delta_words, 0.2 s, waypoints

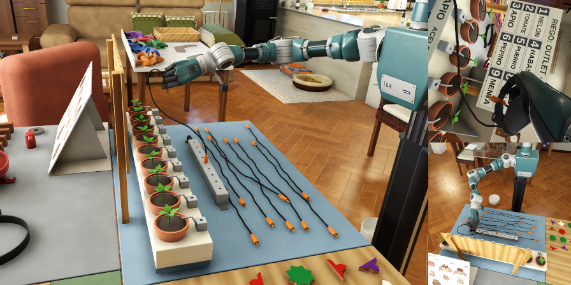R -153 363 1212, -84 47 28, -34 -4 -94, 0, tips 18 36 106, 19 56 108, 7 46 62, -10 44 55, -22 42 51. Base. Camera 1414, 2 42 91, 100 -5 0

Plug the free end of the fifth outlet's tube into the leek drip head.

R left 11 down 53 away 6 tipaway 2 tipleft 7 open 1t502517490i503483489m500500500r500500500l500500500 B500500500
